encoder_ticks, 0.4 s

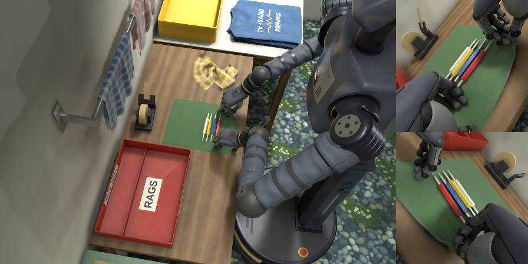R joints -19 35 -25 113 10 -43 17, 345 -191 793, 1 1 -100, 93 37 1, 0, tips 14 45 121, 20 53 124, 4 53 123, -12 52 122, -27 53 109. L joints 45 21 -109 103 -3 -63 86, 346 -29 796, 3 -1 -100, -87 48 -3, 33, tips 14 -22 124, 21 -70 126, 4 -70 126, -12 -71 121, -27 -73 110. Torso joints 825. Base. Camera 427 765 2099, 3 -54 -84, -99 -10 3
1831,2444,1763,3337,2166,1554,2247,0,14,45,121,20,53,124,4,53,123,-12,52,122,-27,53,109,2561,2286,805,3219,2012,1327,3027,33,14,-22,124,21,-70,126,4,-70,126,-12,-71,121,-27,-73,110,825,0,0,2048

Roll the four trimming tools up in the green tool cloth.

1833,2443,1762,3330,2166,1555,2246,0,17,56,117,20,46,121,4,52,122,-12,52,122,-27,54,109,2562,2284,806,3211,2014,1334,3026,4,17,-45,119,20,-59,123,5,-64,124,-12,-64,121,-27,-66,110,825,0,0,2048
